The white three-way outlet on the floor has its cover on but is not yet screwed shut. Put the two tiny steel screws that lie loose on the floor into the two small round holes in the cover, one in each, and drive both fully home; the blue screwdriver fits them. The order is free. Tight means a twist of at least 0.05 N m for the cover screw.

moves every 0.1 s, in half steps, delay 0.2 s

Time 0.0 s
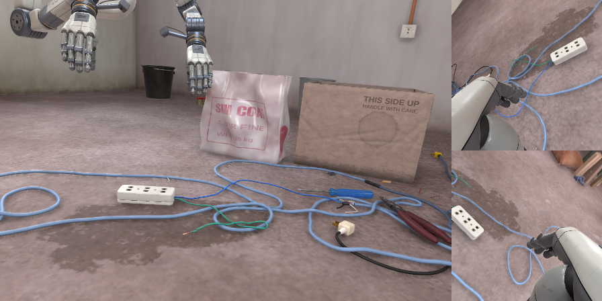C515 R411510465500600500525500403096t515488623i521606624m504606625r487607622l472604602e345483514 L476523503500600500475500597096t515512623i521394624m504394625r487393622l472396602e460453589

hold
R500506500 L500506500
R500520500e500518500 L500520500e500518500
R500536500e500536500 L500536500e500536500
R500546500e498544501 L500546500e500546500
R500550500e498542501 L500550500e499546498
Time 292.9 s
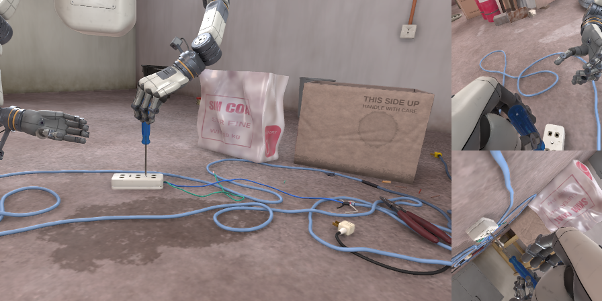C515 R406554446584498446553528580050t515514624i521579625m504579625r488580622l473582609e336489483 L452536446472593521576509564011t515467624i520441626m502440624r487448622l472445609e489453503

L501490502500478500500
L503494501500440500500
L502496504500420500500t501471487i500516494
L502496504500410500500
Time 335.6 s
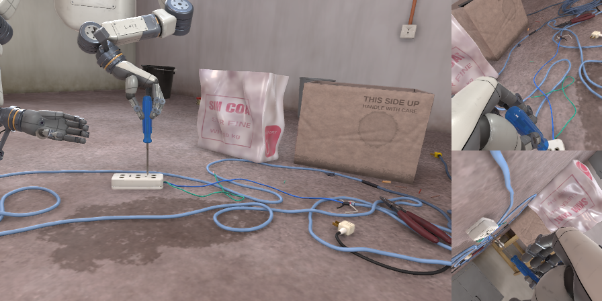C515 R406554446584498446553528580050t515514624i521579625m504579625r488580622l473582609e336489483 L453536447519596478409509460011t516467624i521443626m506439624r487448622l472445609e463472493

L500512500
L498512501
hold
hold
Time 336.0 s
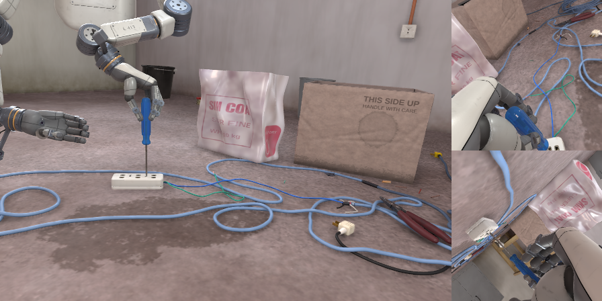C515 R406554446584498446553528580050t515514624i521579625m504579625r488580622l473582609e336489483 L452537447520595478409509460011t516466623i521443626m506439624r487448622l472445609e462473493

L502508504500534500500
L505508504500570500500
L505508504503584501500e573472528
L505508504503584501500e571464529
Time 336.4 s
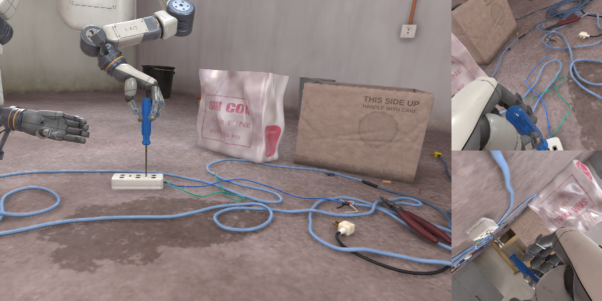C515 R406554446584497446553528580050t515514624i521579625m504579625r488580622l473582609e336489483 L453537447516595474403510476011t516466623i521442626m506439624r487448622l472445609e465473494

L505508504503586501500e570460537
L505504504501580502500e564458538
L502490504501552502500
L496476502500514500500
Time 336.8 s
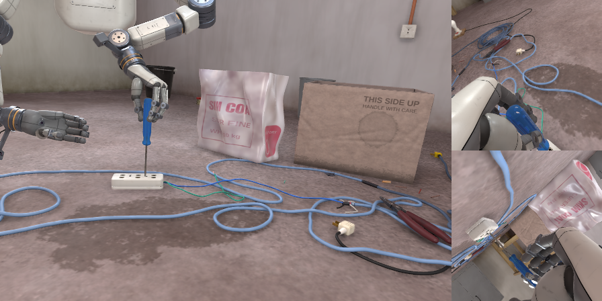C515 R406554446584498445553528580050t515514624i521579625m504579625r488580622l473582609e336488483 L453537446499595470408510537011t518466623i521442626m506439624r487448622l472445609e480465501

L485476494502470499500
L473488492504436498500
L467496493502420499500e413544445
L466500496500418500500e407538451
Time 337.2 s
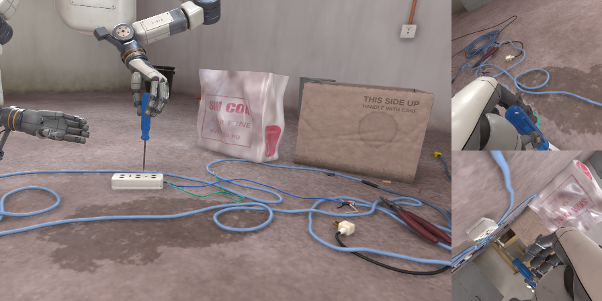C515 R406554446584498445553528580050t515514624i521579625m504579625r488580622l473582609e336489483 L451534446499596471407510535011t516466623i521442626m506439624r487448622l472445609e483462502

L468502495500418500500
L470504496502422499500
L483504498502454499500
L493502499500484500500
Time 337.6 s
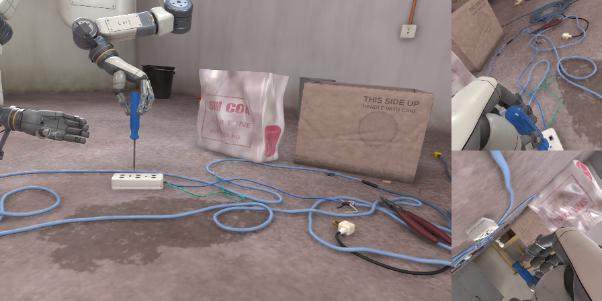C515 R406554446584498446553528580050t515514624i521579625m504579625r488580622l473582609e336489483 L445534445516596476404509475011t516466623i521442626m506439624r487448622l472445609e464471492

hold
hold
L502500499
hold
hold
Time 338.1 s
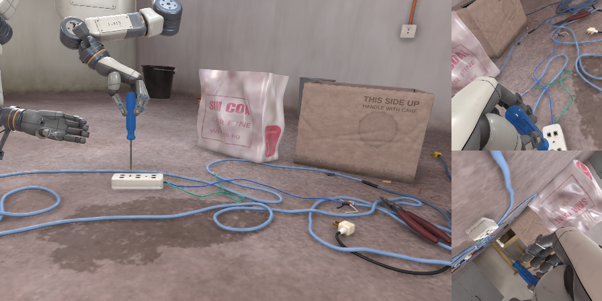C515 R406554446584498445553528580050t515514624i521579625m504579625r488580622l473582609e336489483 L443534445519596479408510462011t516466623i521442626m506439624r487448622l472445609e456473490

L499502498
L495504496
L496504497
L499504498
L500506500
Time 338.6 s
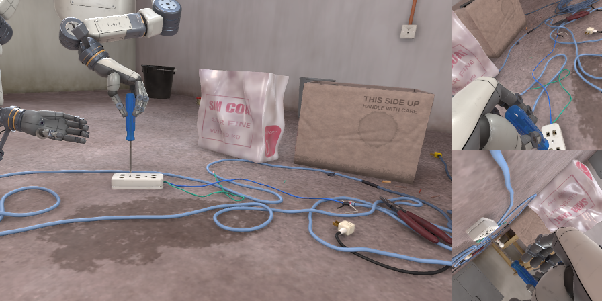C515 R406554446584498446553528580050t515514624i521579625m504579625r488580622l473582609e336489483 L443535445519596479408510462011t516466623i521442626m506439624r487448622l472445609e456473490

L500506500
L500504500
hold
hold
L503504501500544500500
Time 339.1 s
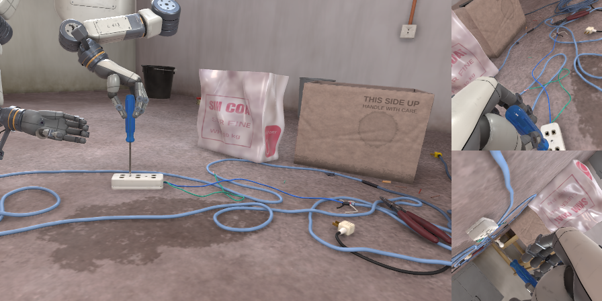C515 R406554446584498445553528580050t515514624i521579625m504579625r488580622l473582609e336489483 L443536444519596479408510462011t516466623i521442626m506439624r487448622l472445609e455474490

L505504502501588502500e582478521
L506504503501606502500
L505504504501606502500e595454532
L504504503502608499500
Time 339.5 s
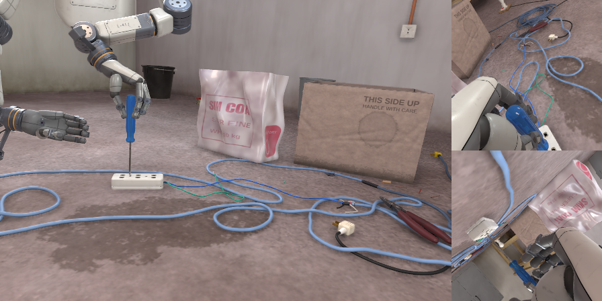C515 R406554446584497446553528580050t515514624i521579625m504579625r488580622l473582609e336489483 L443536444509596473400510502011t517466623i521442626m506439624r487448622l472445609e463471492

L504504503502608499500e585440542
L504504503501608502500
L503504501501608502500e564436547
L502504499500604500500
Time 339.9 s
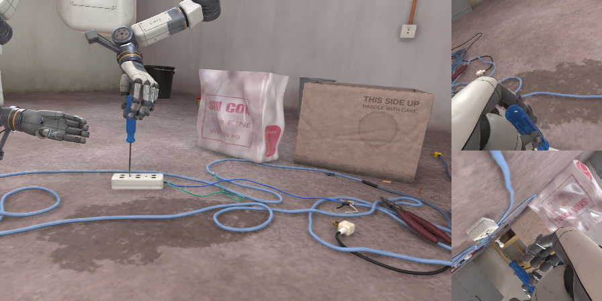C515 R406554446584498445553528580050t515514624i521579625m504579625r488580622l473582609e336489483 L443536444487596475432510573011t517466623i521442626m506439624r487448622l472445609e483460500

L502504499500602500500
L502504499500602500500
L501504497500600500500
L501504497500598500500
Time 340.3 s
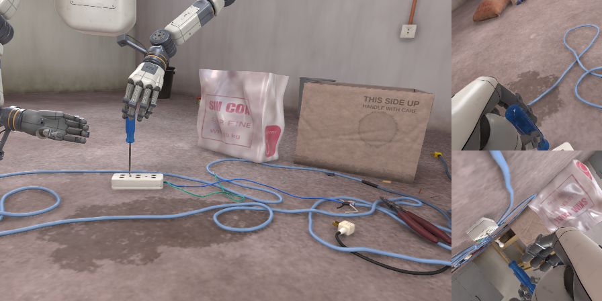C515 R406554446584497446553528580050t515514624i521579625m504579625r488580622l473582609e336488483 L443536443473596491501510599011t517466623i521442626m506439624r487448622l472445609e493449507

L500504500500596500500t501472488m499517491e473518463
L500504500500594500500
L499504498502590499500
L497504499500582500500
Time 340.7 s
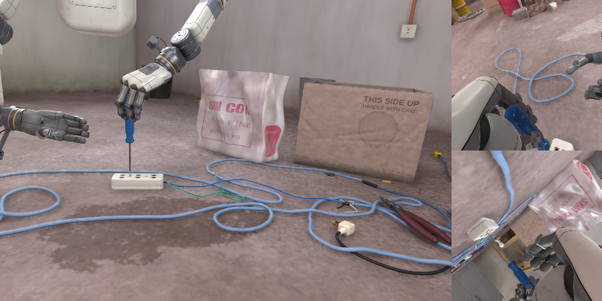C515 R406554446584498445553528580050t515514624i521579625m504579625r488580622l473582609e336489483 L443536443474596510567510574010t517466623i521442626m504439624r487448622l472445609e490447502

L496498502500552500500
L499490503500516500500t499472488
L501488502499474498500
L500492504499440498500
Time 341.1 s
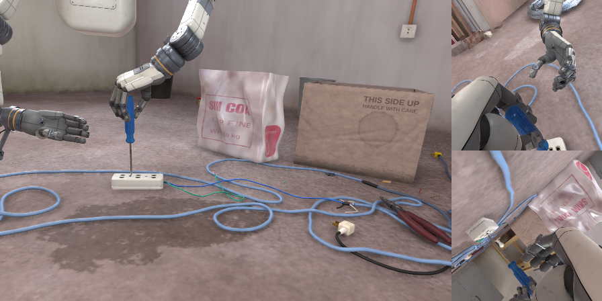C515 R406554446584498446553528580050t515514624i521579625m504579625r488580622l473582609e335489483 L443535444482596521593510535010t517466623i521442626m503440624r487448622l472445609e479452491

L499496507499422498500
L500498504499414498500
L499498503497410499500
L499496503498406501500
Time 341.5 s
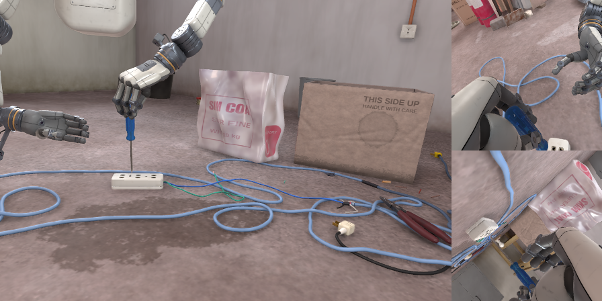C515 R406554446584498445553528580050t515514624i521579625m504579625r488580622l473582609e335489483 L443534444476596511569509572010t516466623i521442626m503440624r487448622l472445609e489447499

L499496503498404501500e507500512
L501500502499406498500e501530515
L503504505501404497500
L502502504502402499500t499472488i499515495
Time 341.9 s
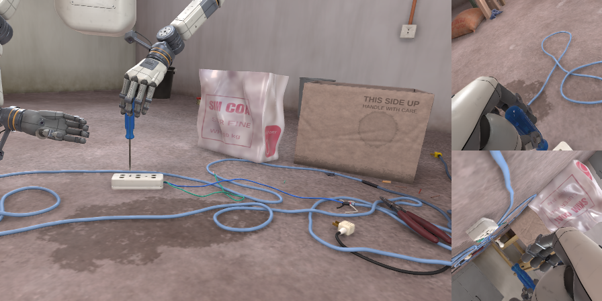C515 R406554446584498445553528580050t515514624i521579625m504579625r488580622l473582609e336489483 L442533444474596491505510599010t516466623i521442626m503440624r487448622l472445609e493443505

L501500502502400499500e454554462
L500502500501400497500
L499502498498398496500e425560450
L497502499499396498500
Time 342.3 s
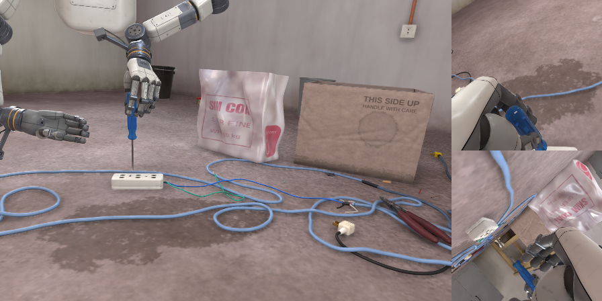C515 R406554446584498446553528580050t515514624i521579625m504579625r488580622l473582609e336489483 L443534445486596478436508576010t515467624i520443626m503440624r487448622l472445609e488454503

L496500497499398498500
L498502496499398498500e408542466
L498502496501400497500
L497500499502432499500
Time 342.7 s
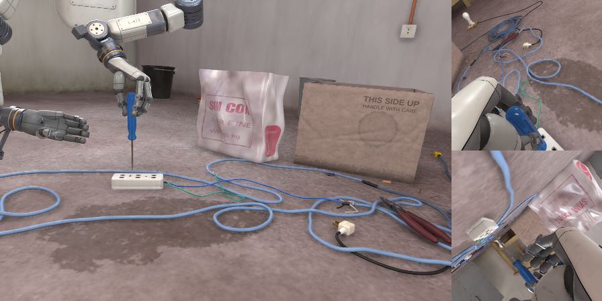C515 R406554446584498446553528580050t515514624i521579625m504579625r488580622l473582609e335489483 L443534445506596474401509510010t515467624i520443626m503440624r487448622l472445609e471467494

L499500503500474500500
L502500499
hold
hold
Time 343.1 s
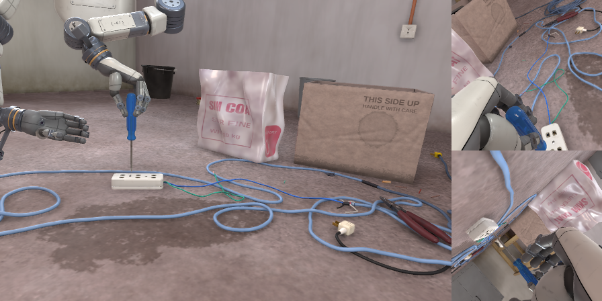C515 R406554446584498445553528580050t515514624i521579625m504579625r488580622l473582609e336488483 L443535445516597479405509470010t515467624i520443626m503440624r487448622l472445609e458472490

L500500488
L500502479
L500502484
L502504495
L500506500
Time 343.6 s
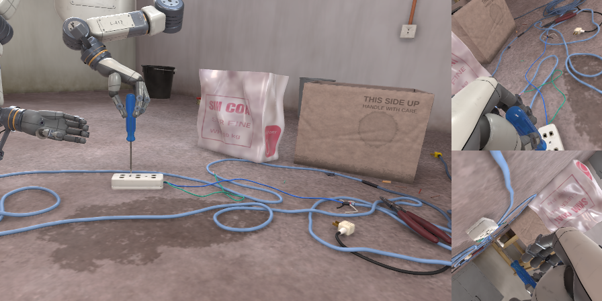C515 R406554446584498446553528580050t515514624i521579625m504579625r488580622l473582609e336488483 L443535443516596479405509471010t515467624i520443626m503440624r487448622l472445609e457471489

L498508501
hold
hold
hold
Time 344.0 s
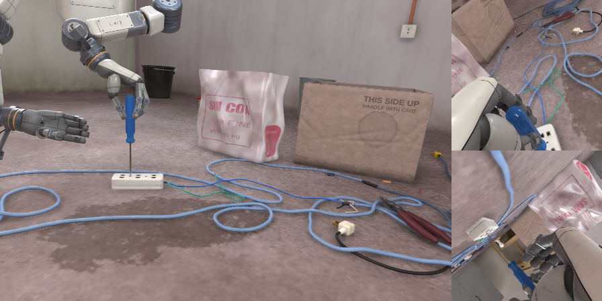C515 R406554446584498445553528580050t515514624i521579625m504579625r488580622l473582609e336488483 L444536442516596479405510471010t515467624i520443626m503440624r487448622l472445609e456472489

L498504501500544500500e539490508
L496506500500588500500
L496506505501606502500
L495506507503608501500e591456532
L496506509502608499500e587446534
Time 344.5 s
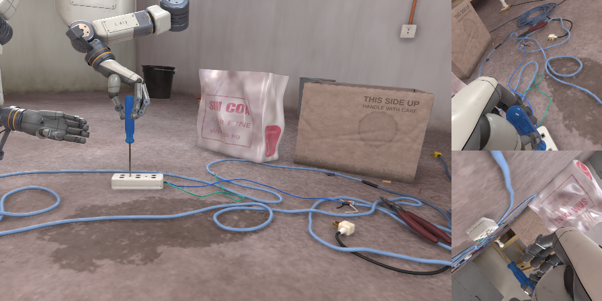C515 R406554446584497446553528580050t515514624i521579625m504579625r488580622l473582609e336489483 L443536441509596474401510501010t515467624i520443626m503440624r487448622l472445609e464469491

L496506509501606502500e579444539
L497506511501606502500e572442545
L499506510502608499500t499471487i500514494e560444542
L499506510502606499500e544450535
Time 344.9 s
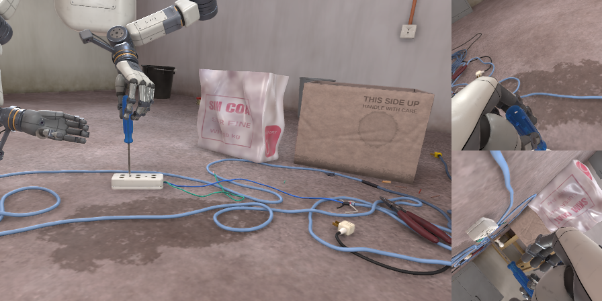C515 R406554446584498445553528580050t515514624i521579625m504579625r488580622l473582609e336489483 L441536442488596475431510572010t515467624i520443626m503440624r487448622l472445609e482459498

L501506511501604502500e527458520
L503506510501602502500
L505506509500602500500
L505506509500602500500
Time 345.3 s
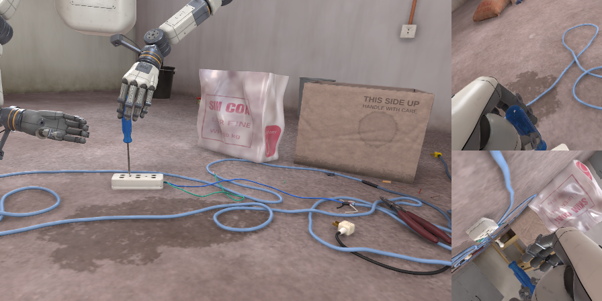C515 R406554446584498445553528580050t515514624i521579625m504579625r488580622l473582609e336488483 L440536443475596491501510599010t515466623i521443626m503440624r487448622l472445609e492447504

L507506508500604500500
L507506508500600500500
L506506506500600500500
L505500504500578500500
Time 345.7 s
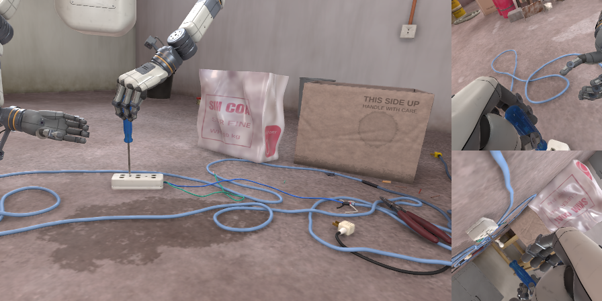C515 R406554446584498446553528580050t515514624i521579625m504579625r488580622l473582609e336488483 L441536445476596510569510571010t515466623i521443626m503440624r487448622l472445609e489447500

L502492504500540500500
L502490499503486501500
L503492494505434502500
L503496494506406503500
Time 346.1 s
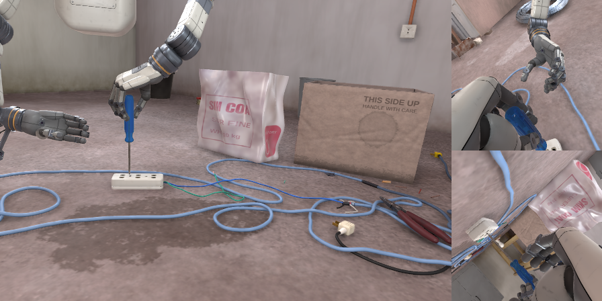C515 R406554446584498446553528580050t515514624i521579625m504579625r488580622l473582609e336488483 L442535446484596521596510527010t514466623i521443626m503439624r487448622l472445609e479451490

L501496497504400503500
L500496500500402500500
L500498500500400500500t502471487
L499498498498402501500
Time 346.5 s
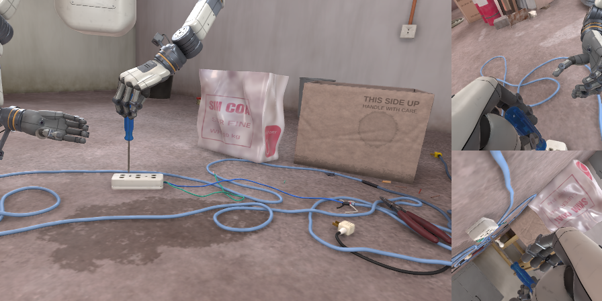C515 R406554446584498445553528580050t515514624i521579625m504579625r488580622l473582609e336488483 L442534445473595512565509576010t513466623i521443626m503439624r487448622l472445609e490446501

L501500502499404498500e504534523
L502500504501404497500
L505504504504400498500
L502502499499398498500e454560466
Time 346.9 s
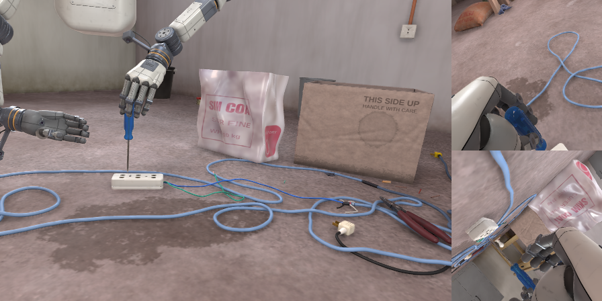C515 R406554446584497446553528580050t515514624i521579625m504579625r488580622l473582609e336488483 L442533444471595489497510599010t513466623i521443626m503439624r487448622l472445609e494447507

L500502500499398498500
L498500496499394498500e422564449
L500502496499392498500t503471487
L500500496499392498500e402554455
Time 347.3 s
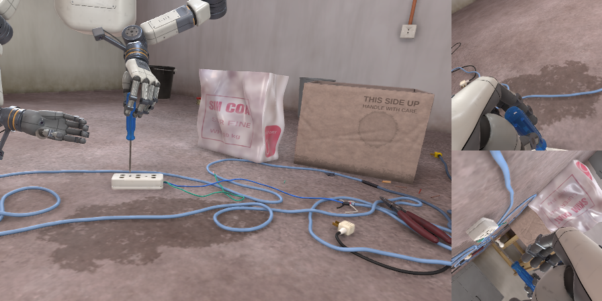C515 R406554446584498446553528580050t515514624i521579625m504579625r488580622l473582609e336488483 L443534444486595474429509570010t513466623i521443626m503439624r487448622l472445609e485460503

L501502497501392497500
L500502496501396497500
L498502501502428499500
L498500501500472500500
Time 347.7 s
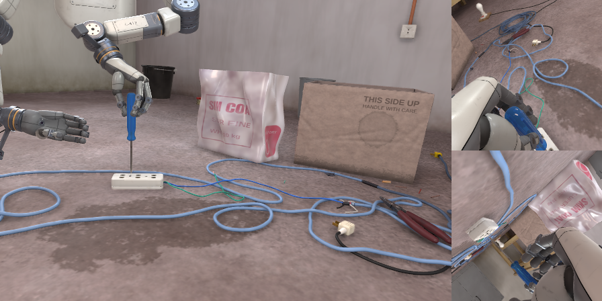C515 R406554446584498446553528580050t515514624i521579625m504579625r488580622l473582609e336488483 L444534444509595472400509498010t514466623i521443626m503439624r487448622l472445609e466472494

hold
hold
hold
L495500498
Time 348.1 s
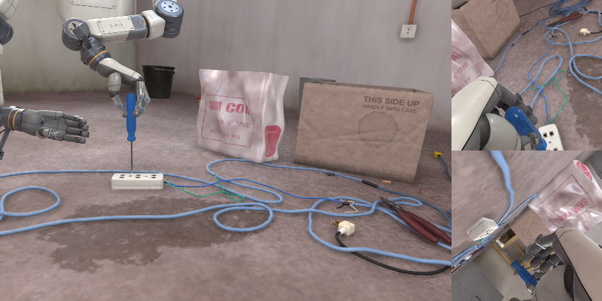C515 R406554446584498446553528580050t515514624i521579625m504579625r488580622l473582609e336488483 L443535444518596477406509466010t514466623i521443626m503439624r487448622l472445609e457474492

L490502499
L493504499t504471487
hold
L500504500
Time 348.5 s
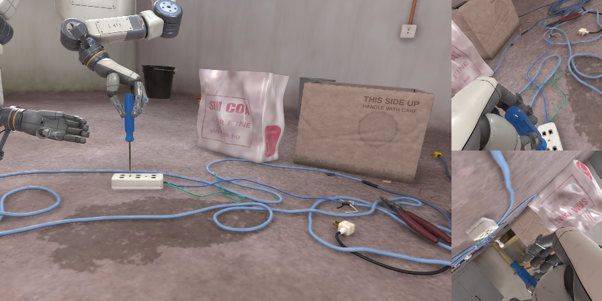C515 R406554446584498446553528580050t515514624i521579625m504579625r488580622l473582609e336488483 L442535444518596476406509466010t514466623i521443626m503439624r487448622l472445609e456475491

L500508500500508500500e505496497
L502506499500544500500e541488507
L504504503500584500500
L504504507500604500500
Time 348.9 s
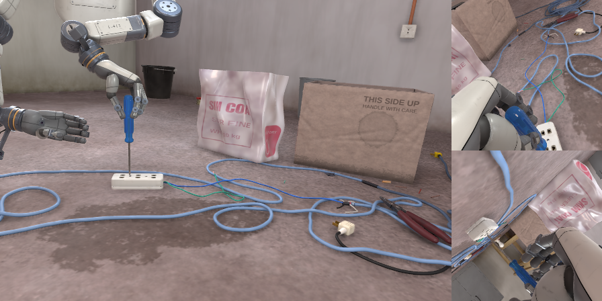C515 R406554446584497446553528580050t515514624i521579625m504579625r488580622l473582609e336488483 L442536444517595475405509472010t515466623i521443626m503439624r487448622l472445609e456474491

L504504507501606502500e599454535
L503504505503608501500e594442537
L503504505502608499500
L503504505500606500500e576436547
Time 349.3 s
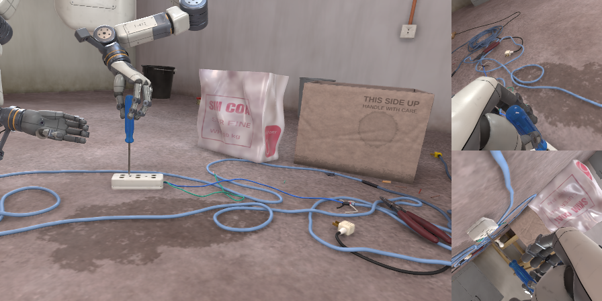C515 R406554446584497446553528580050t515514624i521579625m504579625r488580622l473582609e336489483 L442536444495595470411509544010t516466623i522442626m503440624r487448622l472445609e474468497

L505504504501604502500t500471487i498516494
L504504503501600502500
L504506503500600500500e527452515
L503506501500600500500
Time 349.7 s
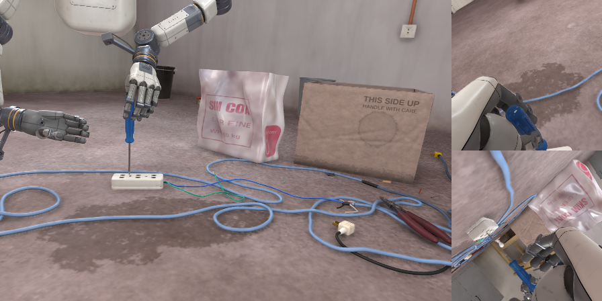C515 R406554446584497446553528580050t515514624i521579625m504579625r488580622l473582609e336489483 L442536444476595482467510594010t517466623i521442626m503440624r487448622l472445609e490455506

L504506500503598501500
L504506500503598501500
L504506500500602500500
L503506501500598500500
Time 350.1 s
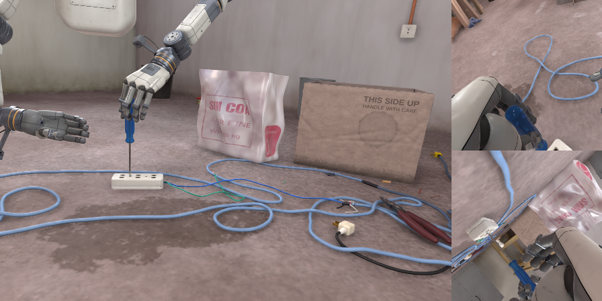C515 R406554446584498446553528580050t515514624i521579625m504579625r488580622l473582609e336489483 L442536444470595503538509592010t516466623i520442626m503440624r487448622l472445609e493446506

L500506500500590500500
L500506500500582500500
L501500502500556500500t499471487i500515494
L499492503502524499500
